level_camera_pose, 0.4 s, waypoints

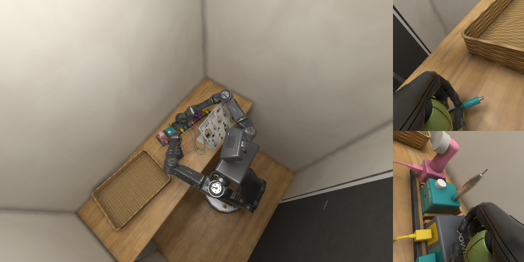R -242 1370 773, -11 99 5, -99 -11 -1, 9, tips 18 30 107, 18 64 108, 6 44 74, -10 40 66, -22 39 60. L -274 1425 462, -23 97 -3, -30 -4 95, 0, tips 17 -37 106, 19 -50 108, 7 -45 63, -10 -43 56, -22 -42 51. Base. Camera 1449, -6 89 45, 100 7 0
R440842443489599505401489499009t500500500i500500500m500500500r500500500l500500500 L431856365477597497470496595000t500500500i500500500m500500500r500500500l500500500 B500500500

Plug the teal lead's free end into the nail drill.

L435842376487595528509473596000t502485491i503514491
